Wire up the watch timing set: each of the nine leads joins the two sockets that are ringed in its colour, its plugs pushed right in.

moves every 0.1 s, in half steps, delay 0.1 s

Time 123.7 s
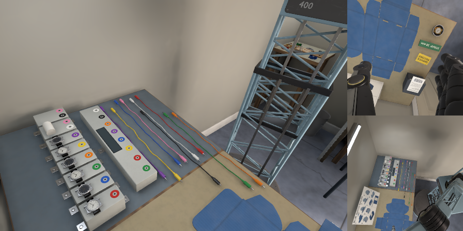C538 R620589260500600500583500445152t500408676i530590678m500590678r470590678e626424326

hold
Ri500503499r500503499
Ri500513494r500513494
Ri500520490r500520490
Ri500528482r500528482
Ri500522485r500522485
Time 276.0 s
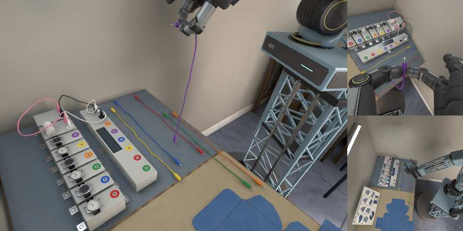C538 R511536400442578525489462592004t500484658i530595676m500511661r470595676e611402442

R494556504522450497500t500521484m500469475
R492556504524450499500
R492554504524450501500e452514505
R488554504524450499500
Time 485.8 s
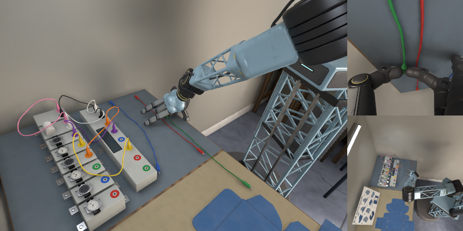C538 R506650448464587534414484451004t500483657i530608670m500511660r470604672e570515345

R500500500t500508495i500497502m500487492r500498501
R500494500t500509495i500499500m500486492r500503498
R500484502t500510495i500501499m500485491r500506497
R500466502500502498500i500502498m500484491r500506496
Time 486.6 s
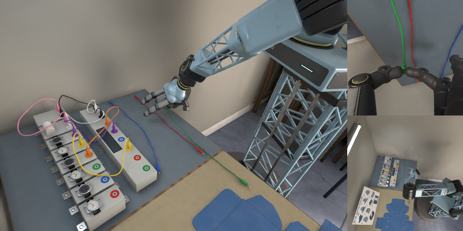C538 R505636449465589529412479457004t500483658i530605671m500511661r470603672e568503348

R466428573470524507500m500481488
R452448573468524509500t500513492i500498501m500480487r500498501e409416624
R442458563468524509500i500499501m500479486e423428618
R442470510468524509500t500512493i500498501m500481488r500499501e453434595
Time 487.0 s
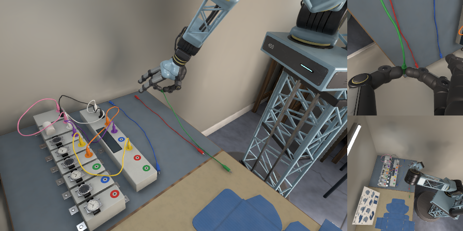C538 R497623462463592516408467479004t500483658i530599674m500511661r470598675e553481369

R445480449464528509500t500510494i500497502m500484490r500498501e484432566
R455490405462530511500t500512493m500481488r500497501e505444536
R463494391462530511500t500514491i500498501m500478485e511456522
R467498389460530511500t500515490m500476483e512468514
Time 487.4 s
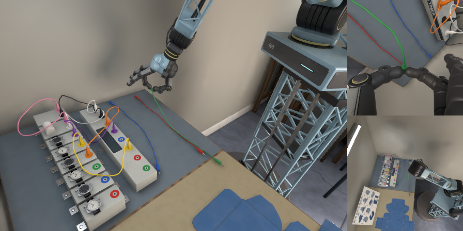C538 R487619451458591501409458507004t500483658i530596676m500511661r470595676e547468384

R467498391460530513500t500516490r500501500e508478510
R469498391458530513500t500517489i500502499m500474482r500502499e506486504
R469498389458530513500i500503498r500503499e506492496
R469498391458530511500t500518489i500504498m500473481r500503499e506502490
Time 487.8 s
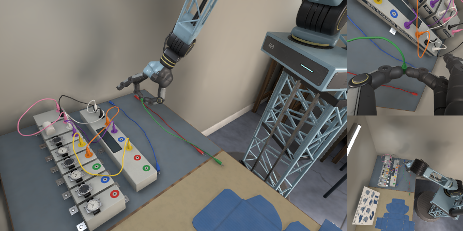C538 R479618428449585486418458539004t500484658i530596676m500511661r470596675e550462386

R469498391460530511500t500518488m500472480r500503499
R469500389460530511500m500471479
R469500387460530513500e507518474
R469500389460530513500t500519487m500470478r500499500e511524464
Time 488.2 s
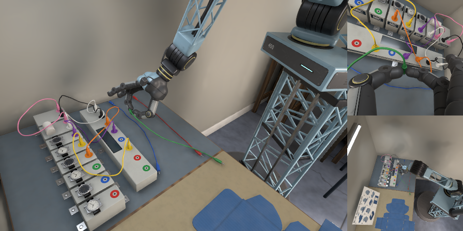C538 R472618404438575475434467567004t500484658i530599674m500511661r470599674e551463383

R471500389462528511500e513526462
R469498389464526511500t500520486i500499501m500469476r500498501e515528462
R469498387466526511500e517530458
R467504389468526511500t500521485i500497501m500468475r500498501e515538456
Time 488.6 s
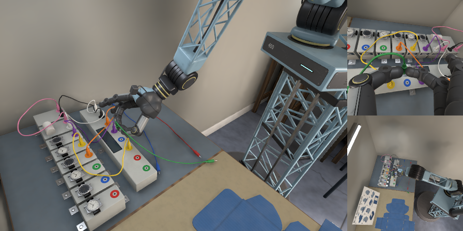C538 R465617381427562471452484586004t500484658i530599674m500511661r470598675e554467376

R463512391468524511500e511548456
R458528407472522509500t500522485i500498501m500466473r500498501e501562462
R456540427476518507500e493572468
R461542455484512506500
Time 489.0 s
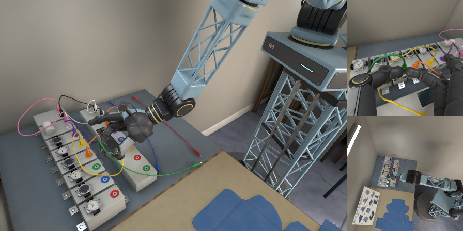C538 R457621360419551472468501595004t500484659i530596676m500511662r470596676e556477368

R473536479i500498501r500499500
R484522496
Rr500499500
Rt500519487i500497501m500470477r500497501
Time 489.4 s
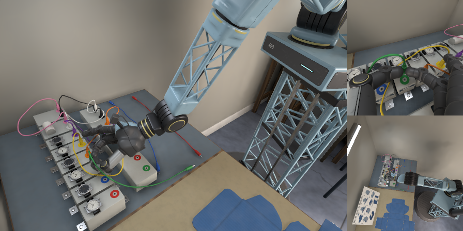C538 R451627356417548472471505596003t500484659i530595676m500511662r470595676e553487365

Rt500516490i500495502m500474482r500493503
Rt500513493i500495502m500479487
Rt500512493i500497501m500481488r500498501
R502502502502500500500i500501499r500502499
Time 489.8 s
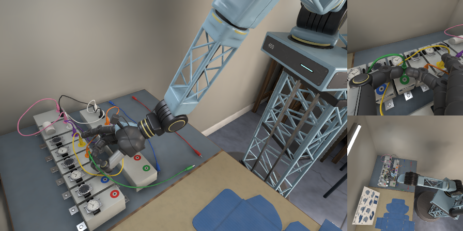C538 R451627356417548472471505596003t500484659i530591678m500510662r470589678e553487365

R510506504506500504500i500503499r500504499
R516510506508500506500
R512510504i500503499r500503499
R504510502502500502500
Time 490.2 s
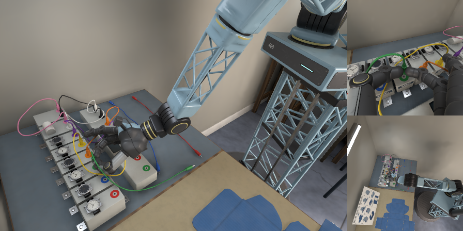C538 R453628356415547474471501596003t500484659i530593677m500510662r470593677e555489363

R500510502
R500508500
R500506500
R500506502
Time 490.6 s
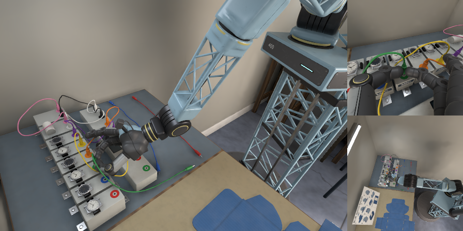C538 R454630357415546474471500596003t500484659i530594677m500510662r470594677e555491362

Rt500513492m500480487
Rt500515491m500477485r500501500
Rt500517489m500474481
Rt500519487m500471478
Rt500522485m500467474
R500506500t500523484m500465472
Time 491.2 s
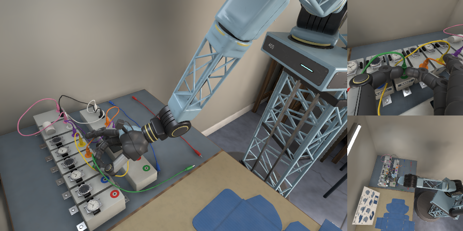C538 R454630357415546474471500596003t500484659i530594677m500510662r470595677e555491362

R500510500
R500512502
R500510502
hold
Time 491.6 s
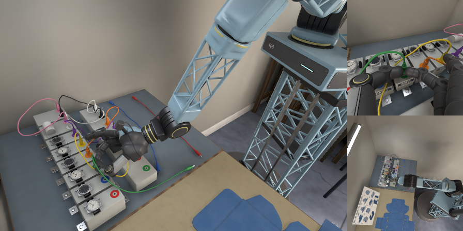C538 R454631357415546474471500596003t500484659i530594677m500510662r470595677e555492362

hold
Ri500501499m500466473r500501499
R500504500t500516489i500511494m500476482r500510495
R500502500t500504495i500520489m500494493r500521487
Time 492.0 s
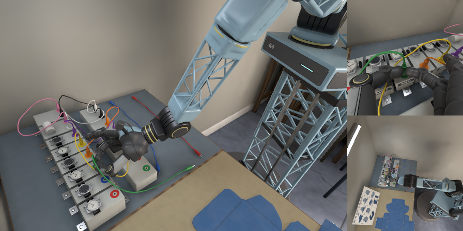C538 R454631357415546474471500596003t500484659i530595676m500510662r470595676e554492362

R500498500t500498499i500520488m500505498r500522486
R500494500t500497498i500516489m500507498r500521484
R498486500t500497499i500514489m500507499r500517486e506490498
R498480500t500498500m500504500r500514488e508486498
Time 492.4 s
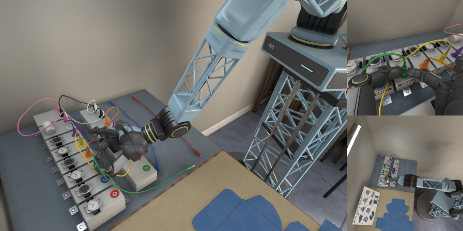C538 R454631357415546474471500596009t500482658i530617663m500515660r470620660e555492362

R496478500r500509492e506484500
R492484498m500499501r500500501
R488494498r500495505
R490500498
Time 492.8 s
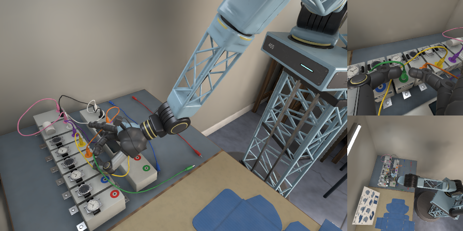C538 R452627356415546474471500596013t500481658i530625657m500517660r470629652e556489362

Rr500497503
hold
Rr500499501
Rt500502500m500498500
Rt500505500m500495500
Rm500495500
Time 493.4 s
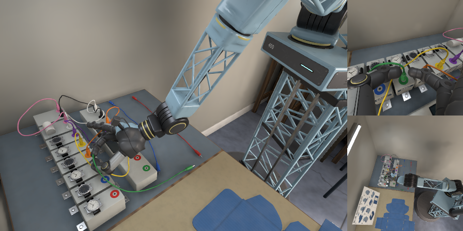C538 R451627356415546474471500596012t500481658i530625657m500516660r470625657e555489363

Rt500505500m500495500
Rt500504500m500495500
R500504500t500502498i500499501m500494497r500499501
R500510500t500511493i500494505m500481488r500496504
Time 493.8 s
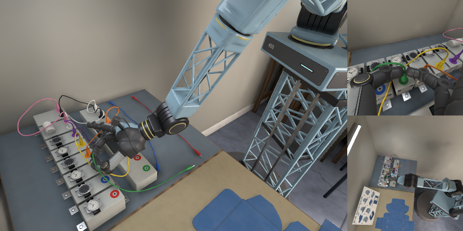C538 R451627356415546474471500596003t500486658i530625657m500511661r470625657e555489363

R500514500t500518487i500493506m500471478r500493506
R500518500t500520487i500493506m500469476r500491507
R500522500i500492506r500490508
R502524502i500492506m500470478r500493505
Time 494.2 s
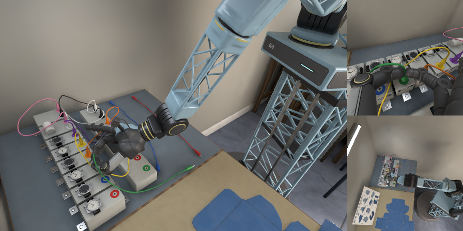C538 R451628356415546474471500596000t500487656i530619662m500509659r470617664e555490362

R502528502i500492506r500497502
R502526502i500492505r500498501
R502530502i500492505r500497502
R502534502t500518489i500493504r500496503
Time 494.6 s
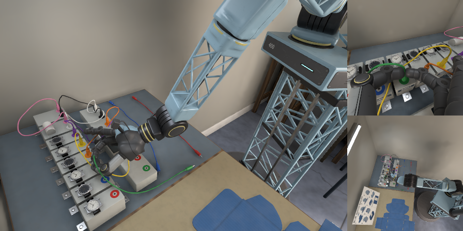C538 R451629356415546474471501596000t500488656i530609669m500510658r470609669e554492363

R502536502i500493504r500495503
R502538504r500498501
R502540504i500495502r500501499
R504540504m500470480r500499500
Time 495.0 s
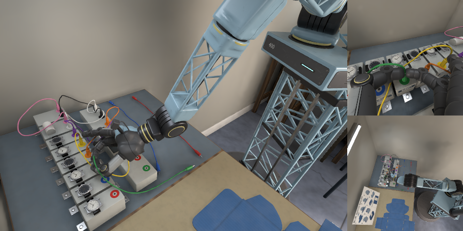C538 R451630355415546474471501596000t500488655i530601674m500510657r470604673e554492363

R504540504i500497501r500497501
Ri500496501r500496502
Rr500495502
Ri500498501r500495502
R504538504t500518491
R502526502500500500500t500511494i500508497m500479487r500505497
R498514500t500499500i500520489m500496498r500516490
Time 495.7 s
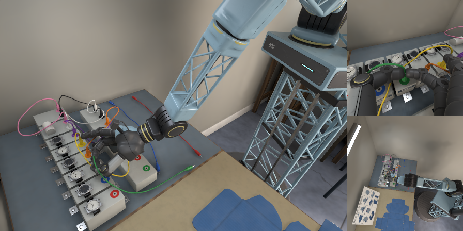C538 R451630355415546474471501596000t500488655i530595676m500510657r470598675e554492363

R498506500t500490503i500522486m500510502r500522487
R500496500t500489503i500520486m500512503r500520486
R506470502t500489503i500514489m500513503r500513490e512476498
R514440504t500494502m500507502e522448501
